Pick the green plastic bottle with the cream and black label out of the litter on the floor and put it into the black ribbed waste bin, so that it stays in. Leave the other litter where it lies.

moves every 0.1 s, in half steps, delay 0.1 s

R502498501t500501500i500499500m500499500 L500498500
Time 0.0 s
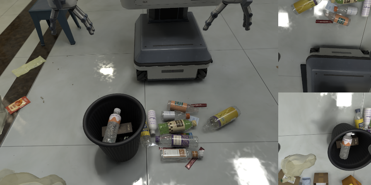C549 R432590411500600500600500499126t500425646i512574647m488574647e445534431 L578590408500600500400500500126t500575645i512426647m488426647e580536432

R511506498500504500500t500509500i500491500m500491500
R528520493498510499500t500512500i500488500m500488500
R549538487500516497500t500511500i500489500m500489500
R567554483498522496500t500508499i500490499m500490499 L502498501
R581566478498528496500t500507500i500489500m500489500
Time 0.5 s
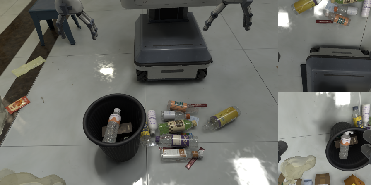C549 R439596409502600500600498491107t500437646i512561647m488561647e449538431 L578590408500600500400500500126t500575645i512426647m488426647e580536432

R589576476496532495500t500506500i500489500m500489500
R593582474496534495500t500506500i500488500m500488500
R595584476496536495500t500507500i500489500m500489500
R593586474496536495500t500508500i500496500m500496500
R593588474498534493500t500508500i500496500m500496500
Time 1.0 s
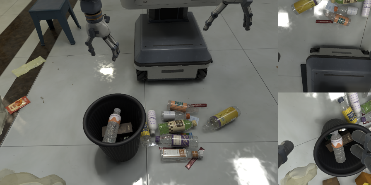C549 R462616403505600497593495463081t500447646i512545647m488545647e466554428 L578590408500600500400500500126t500575645i512426647m488426647e580536432

R592588476498534493500t500508500
R591588475496534495500t500499500i500496500m500496500
R589588476496534495500t500508500i500489499m500489499
R589590476496534495500t500503500i500499500m500499500
R589592476496536495500t500508499i500496499m500496499
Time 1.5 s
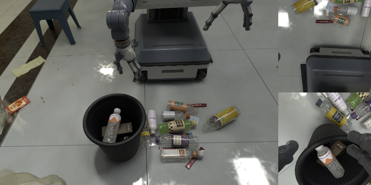C549 R485639396507600494577490437066t500455646i512538646m488538646e483573425 L578590408500600500400500500126t500575645i512426647m488426647e580536432

R588592475495536494500t500500499i500505500m500505500
R587594477496534492500t500499500
R585594478498534493500
R584594477496534495500
R584594477496534495500
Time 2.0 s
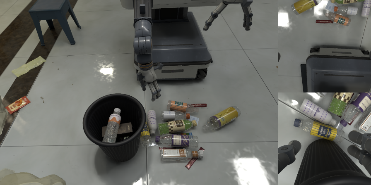C549 R507664390509599489554486417068t500457646i512542646m488542646e500593421 L578590408500600500400500500126t500575645i512426647m488426647e580536432

R583596479496534495500
R581596478496534495500
R574590480496532495500
R567582483496530495500
R555566486496524495500
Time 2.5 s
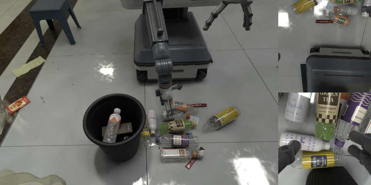C549 R527688384509598484527482405068t500456646i512542646m488542646e517615416 L578590408500600500400500500126t500575645i512426647m488426647e580536432

R543550489498518496500
R526530492500512497500
R512512497
R503500500498500499500
hold
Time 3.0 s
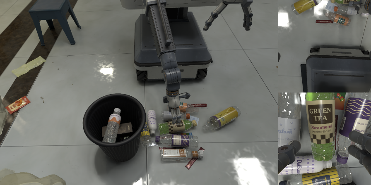C549 R534698382508598482515481403068t500456646i512542646m488542646e525626414 L578590408500600500400500500126t500575645i512426647m488426647e580536432

hold
hold
hold
R500494500
hold
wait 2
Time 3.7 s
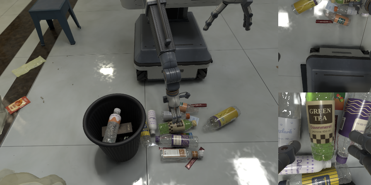C549 R534698382509598482516481403068t500456646i512542646m488542646e525625414 L578590408500600500400500500126t500575645i512426647m488426647e580536432

R501514498503502502500
R505532496505502504500
R508550496508502506500
R506556495507502508500
R506558492505502506500
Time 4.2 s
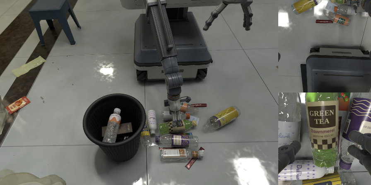C549 R535705382506599486515485402068t500456646i512542646m488542646e527630412 L578590408500600500400500500126t500575645i512426647m488426647e580536432

R503554492
R502546494
R501536496
R502524497
R501516498
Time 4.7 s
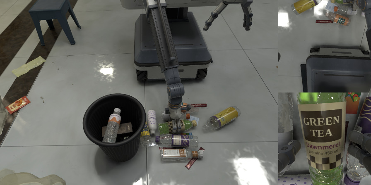C549 R536718380504599487515487402068t500456646i512542646m488542646e530642408 L578590408500600500400500500126t500575645i512426647m488426647e580536432

hold
hold
Rt500504500i500496500m500496500
R500498500t500505500i500495500m500495500
hold
Rt500505500i500495500m500495500
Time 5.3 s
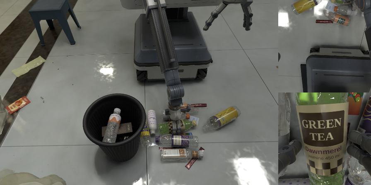C549 R536719380504599487515487402063t500459646i512540646m488540646e530644407 L578590408500600500400500500126t500575645i512426647m488426647e580536432

Rt500505500i500495500m500495500
Rt500501500i500495500m500495500
Rt500502499i500499500m500499500
Rt500506499i500497500m500497500
Rt500511498i500495499m500495499
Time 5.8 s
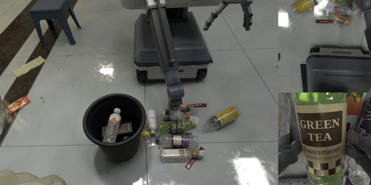C549 R536719380504599487515487402057t500461646i512536647m488536647e530644407 L578590408500600500400500500126t500575645i512426647m488426647e580536432

Ri500494499m500494499
Ri500493499m500493499
Rt500509499i500492499m500492499
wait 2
R500474500
R498450499
R497424500
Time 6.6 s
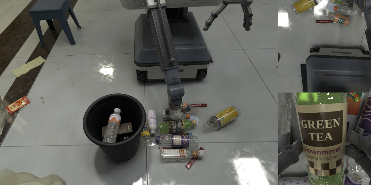C549 R536716380504599487515487402055t500463645i512535646m488535646e530643408 L578590408500600500400500500126t500575645i512426647m488426647e580536432

R494410501500502500500
R494394498501518498500
R490390497502534497500
R487390498502546497500
R484392495502550497500
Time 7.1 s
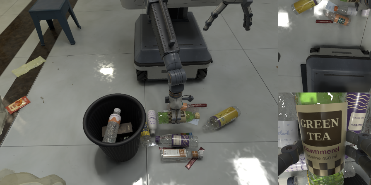C549 R534693379503599487499487401054t500463645i512535646m488535646e529623409 L578590408500600500400500500126t500575645i512426647m488426647e580536432

R479394495504554498500
R473396493505554496500
R466396492505552496500
R460398490502552497500
R451404489502552497500
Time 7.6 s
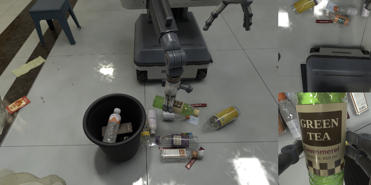C549 R528667378501599490455491411054t500463645i512535646m488535646e524600408 L578590408500600500400500500126t500575645i512426647m488426647e580536432

R442410487502552497500
R432418485504552498500
R424428481504552498500
R414442479504554498500
R405456480502554497500
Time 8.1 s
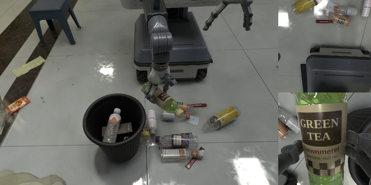C549 R511646374499600493420495441054t500463645i512535646m488535646e513582404 L578590408500600500400500500126t500575645i512426647m488426647e580536432

R399470478502552497500
R398482477504552498500
R396492476504552498500
R399502478502550497500
R407508481502546497500
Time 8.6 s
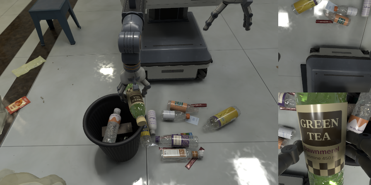C549 R486641368499600496401499483054t500463645i512535646m488535646e492577396 L578590408500600500400500500126t500575645i512426647m488426647e580536432

R419510482503542500500
R436508485503534500500
R453506490500524500500
R474502495500512500500
hold
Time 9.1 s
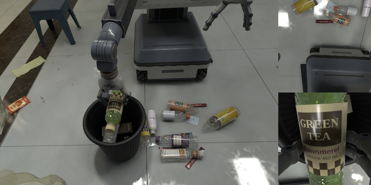C549 R469644365500600498401500513054t500463645i512535646m488535646e475579390 L578590408500600500400500500126t500575645i512426647m488426647e580536432

hold
hold
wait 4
R504514498
R505534494497502500500
R506552492
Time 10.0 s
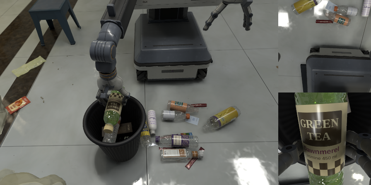C549 R469645364500600498401500513054t500463645i512535646m488535646e474580389 L578590408500600500400500500126t500575645i512426647m488426647e580536432

R506558495
R508560496
R506556499
R503548500
R503540500
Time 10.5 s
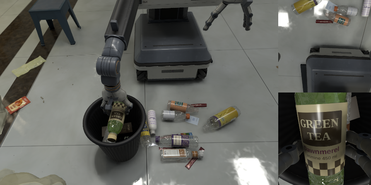C549 R470660363500600498401500514054t500463645i512535646m488535646e475593388 L578590408500600500400500500126t500575645i512426647m488426647e580536432

R503528500
R502518501
R502506501
R500500500
hold
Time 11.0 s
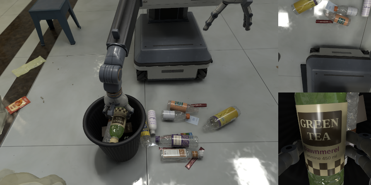C549 R471667363500600498401500514054t500463645i512535646m488535646e476599388 L578590408500600500400500500126t500575645i512426647m488426647e580536432

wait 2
Rt500507499i500495499m500495499
Rt500502500i500498500m500498500
Rt500499500i500501500m500501500
Rt500498500i500502500m500502500
Rt500497500i500504500m500504500
Rt500496500i500505500m500505500
Rt500492500i500508500m500508500
Ri500507500m500507500
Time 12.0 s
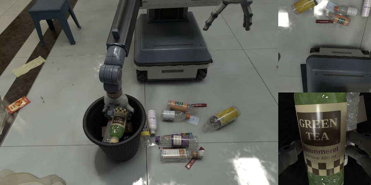C549 R470667363500600497401500514062t500460646i512539647m488538646e476599388 L578590408500600500400500500126t500575645i512426647m488426647e580536432

hold
hold
R502494501
R500476503
R502452504
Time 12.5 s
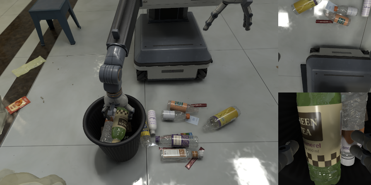C549 R471667363500600497401500514075t500453646i512545647m488545646e476599388 L578590408500600500400500500126t500575645i512426647m488426647e580536432

R501426506
R502412511
R503398520
R506394529
R509402539
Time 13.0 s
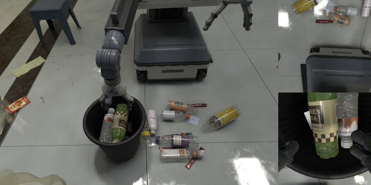C549 R471649365500600497401500514075t500453646i512545647m488545646e476584391 L578590408500600500400500500126t500575645i512426647m488426647e580536432

R508418543
R507436538
R506452529
R504472518
hold
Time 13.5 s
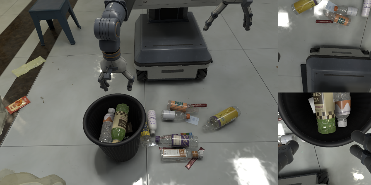C549 R473631374500600497401500514075t500453646i512545647m488545646e478568400 L578590408500600500400500500126t500575645i512426647m488426647e580536432

hold
hold
hold
hold
hold
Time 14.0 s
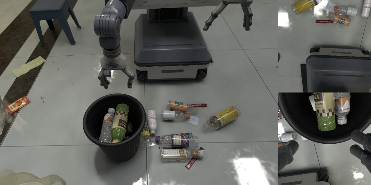C549 R473630375500600497401500514075t500453646i512545647m488545646e478567401 L578590408500600500400500500126t500575645i512426647m488426647e580536432

hold
hold
hold
hold
hold
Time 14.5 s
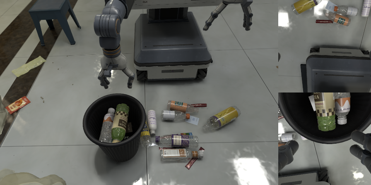C549 R473630375500600497401500514075t500453646i512545647m488545646e478567401 L578590408500600500400500500126t500575645i512426647m488426647e580536432

done
